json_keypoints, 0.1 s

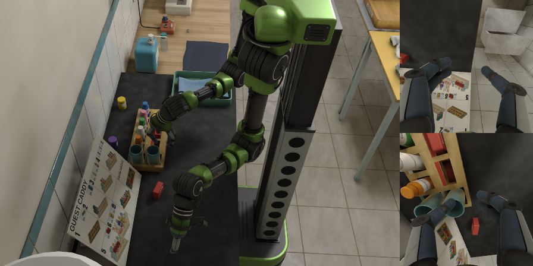R 425 88 124, -1 -1 -100, -99 13 1, 39, tips 0 -29 146, 12 27 147, -12 28 147. L 327 564 187, 18 -1 -98, 1 100 0, 55, tips 0 37 145, 12 -35 147, -12 -35 147. Base. Camera 234 1195 1416, 2 -67 -74, -100 -5 2
{"right": {"points": [426.1, 89.0, 243.5, 454.5, 83.8, 123.3, 395.8, 91.4, 123.7], "thumb": [0.0, -28.8, 145.9], "index": [11.5, 27.3, 147.1], "middle": [-11.5, 27.6, 146.9]}, "left": {"points": [305.2, 564.9, 305.0, 327.1, 601.7, 186.8, 326.3, 526.7, 187.1], "thumb": [0.0, 36.7, 145.4], "index": [11.5, -35.5, 146.6], "middle": [-11.5, -35.4, 146.6]}, "base": [0.0, 0.0, 0.000]}

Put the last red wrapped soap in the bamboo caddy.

{"right": {"points": [425.9, 132.2, 245.6, 455.4, 128.7, 125.6, 396.6, 138.4, 125.6], "thumb": [0.0, -28.6, 145.9], "index": [11.5, 27.1, 147.0], "middle": [-11.5, 27.4, 146.8]}, "left": {"points": [305.0, 564.9, 305.0, 327.0, 602.0, 186.8, 326.2, 526.4, 187.1], "thumb": [0.0, 36.5, 145.4], "index": [11.5, -35.6, 146.6], "middle": [-11.5, -34.9, 146.7]}, "base": [0.1, 0.1, 0.000]}
